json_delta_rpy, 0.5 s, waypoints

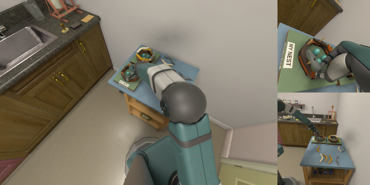R 159 661 94, 6 -1 -100, 8 100 0, 4, tips 15 33 124, 16 61 125, 6 44 69. Base. Head 62 63. Camera -30 229 740, 21 40 -89, 88 -47 0

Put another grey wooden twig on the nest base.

{"arm": {"position": {"x": -0.4, "y": -0.3, "z": -9.8}, "grip": 0.00, "thumb": {"thumb_x": 0.8, "thumb_y": 3.7, "thumb_z": -0.8}, "index": {"index_x": 0.8, "index_y": -3.5, "index_z": -0.7}, "middle": {"middle_x": -0.1, "middle_y": -0.2, "middle_z": 0.6}}}
